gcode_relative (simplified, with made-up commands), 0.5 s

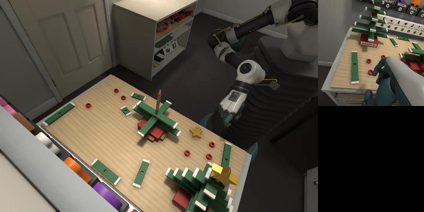R 396 -363 115, 25 28 -93, 71 -70 -3, 22, tips 16 21 106, 17 73 108, 7 43 74, -10 40 66, -22 39 60. Base. Camera 808 -686 637, -64 0 -77, -12 99 11

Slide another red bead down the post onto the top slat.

G91 G1 X72.7 Y-60.8 Z-35.3 A-0.9 B-0.9 C-7.7 S22.3
